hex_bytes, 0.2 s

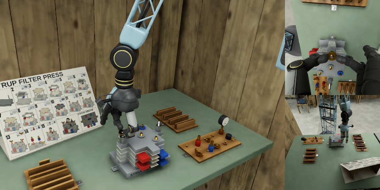R -43 474 743, 0 100 0, -55 0 83, 20, tips 0 -24 158, 30 100 174, 0 19 160, -30 101 173. Base. Camera 1481, 2 40 91, 100 -6 0

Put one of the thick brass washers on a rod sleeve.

7F87F985D800800800F73800800800800800800800800800800800800800800800
